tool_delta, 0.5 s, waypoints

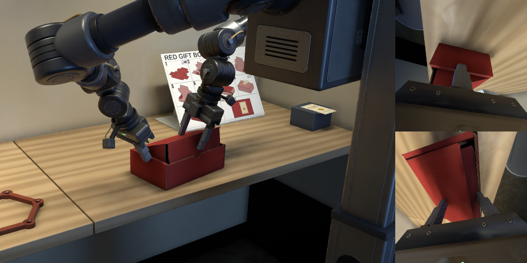R 0 478 1285, -31 95 6, 69 27 -68, 71. L -123 506 1206, 34 87 35, -72 0 70, 0. Base. Camera 590, 1 33 94, 100 -4 0

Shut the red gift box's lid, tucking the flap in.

R500542509469500506499 L505500509500502500500 B500500500
